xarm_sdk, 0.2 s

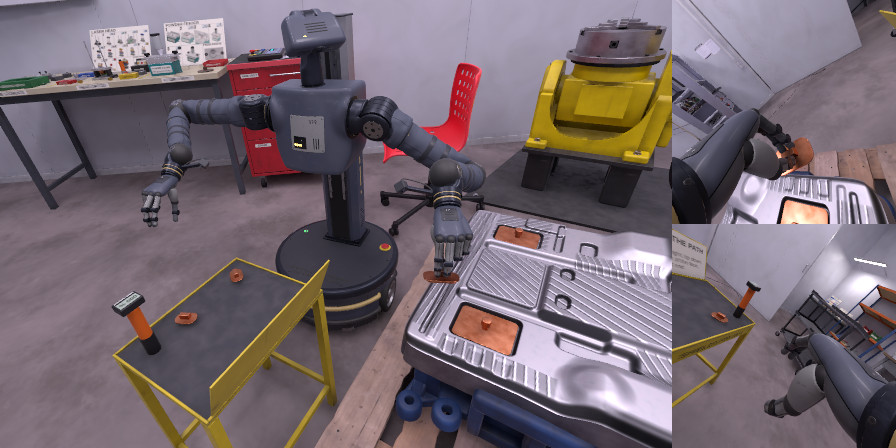R 502 -302 655, 40 10 -91, 90 15 41, 78, tips 15 0 124, 23 93 126, 6 93 125, -10 40 66, -22 39 60. L 462 504 663, 32 10 -94, -90 -29 -33, 8, tips 15 -31 125, 24 -53 126, 6 -55 125, -10 -43 56, -22 -41 51. Base. Camera 1072 581 1174, -74 -40 -54, -42 90 -8
right.set_servo_cartesian([502.2, -302.0, 654.5, 155.9, -1.4, 100.4])
right.set_gripper_position(686)
right.move_thumb(14.9, 0.5, 124.1)
right.move_index(23.5, 93.2, 125.5)
right.move_middle(5.9, 92.8, 125.3)
right.move_ring(-10.2, 40.1, 66.4)
right.move_little(-21.6, 39.3, 60.0)
left.set_servo_cartesian([462.3, 504.0, 662.9, -160.7, -0.3, -72.0])
left.set_gripper_position(67)
left.move_thumb(14.6, -31.4, 124.7)
left.move_index(23.7, -53.3, 125.9)
left.move_middle(6.5, -54.5, 125.3)
left.move_ring(-9.9, -43.1, 55.7)
left.move_little(-21.6, -41.5, 50.6)
base.move(0.0, 0.0, 0.0)

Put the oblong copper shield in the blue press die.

right.set_servo_cartesian([502.1, -302.2, 654.6, 155.8, -1.4, 100.4])
left.set_servo_cartesian([425.5, 542.8, 649.7, -161.0, 0.1, -66.5])
left.set_gripper_position(0)
left.move_thumb(17.5, -43.4, 121.7)
left.move_index(22.6, -46.5, 123.6)
left.move_middle(5.6, -49.1, 122.4)
left.move_ring(-10.0, -43.4, 55.5)
left.move_little(-20.9, -40.7, 51.1)
